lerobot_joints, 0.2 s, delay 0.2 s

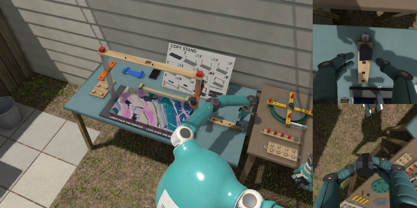R joints 134 103 -83 127 116 -99 -15, 361 -313 1087, 9 -3 -100, 36 93 0, 25, tips 0 -21 145, 12 21 146, -12 21 146. L joints 101 40 -90 44 -83 80 -126, 644 243 792, -6 12 -99, -88 -47 0, 50, tips 0 34 146, 12 -33 147, -12 -33 147. Torso joints 425. Base. Camera -501 -355 2346, 38 54 -75, 79 -62 -4
{"right_j1.pos": 134.4, "right_j2.pos": 103.1, "right_j3.pos": -83.3, "right_j4.pos": 126.9, "right_j5.pos": 115.7, "right_j6.pos": -98.7, "right_j7.pos": -15.4, "right_grip.pos": 20, "right_thumb_x.pos": 0.0, "right_thumb_y.pos": -21.3, "right_thumb_z.pos": 144.7, "right_index_x.pos": 11.5, "right_index_y.pos": 20.7, "right_index_z.pos": 146.4, "right_middle_x.pos": -11.5, "right_middle_y.pos": 21.3, "right_middle_z.pos": 146.1, "left_j1.pos": 100.9, "left_j2.pos": 39.6, "left_j3.pos": -90.3, "left_j4.pos": 44.2, "left_j5.pos": -83.3, "left_j6.pos": 80.2, "left_j7.pos": -125.7, "left_grip.pos": 40, "left_thumb_x.pos": 0.0, "left_thumb_y.pos": 34.4, "left_thumb_z.pos": 145.7, "left_index_x.pos": 11.5, "left_index_y.pos": -32.9, "left_index_z.pos": 147.0, "left_middle_x.pos": -11.5, "left_middle_y.pos": -33.5, "left_middle_z.pos": 147.1, "t1.pos": 424.9, "forward.pos": 0.0, "left.pos": 0.0, "turn_left.pos": 0.0}

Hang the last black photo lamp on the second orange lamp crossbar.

{"right_j1.pos": 134.4, "right_j2.pos": 103.1, "right_j3.pos": -83.3, "right_j4.pos": 126.9, "right_j5.pos": 115.7, "right_j6.pos": -98.7, "right_j7.pos": -15.3, "right_grip.pos": 9, "right_thumb_x.pos": 0.0, "right_thumb_y.pos": 3.7, "right_thumb_z.pos": 133.9, "right_index_x.pos": 11.5, "right_index_y.pos": -1.9, "right_index_z.pos": 136.6, "right_middle_x.pos": -11.5, "right_middle_y.pos": -0.1, "right_middle_z.pos": 137.5, "left_j1.pos": 97.7, "left_j2.pos": 36.1, "left_j3.pos": -90.5, "left_j4.pos": 39.1, "left_j5.pos": -84.0, "left_j6.pos": 77.2, "left_j7.pos": -128.1, "left_grip.pos": 40, "left_thumb_x.pos": 0.0, "left_thumb_y.pos": 34.2, "left_thumb_z.pos": 145.6, "left_index_x.pos": 11.5, "left_index_y.pos": -33.3, "left_index_z.pos": 146.9, "left_middle_x.pos": -11.5, "left_middle_y.pos": -33.2, "left_middle_z.pos": 147.1, "t1.pos": 424.9, "forward.pos": 0.0, "left.pos": 0.2, "turn_left.pos": 0.0}
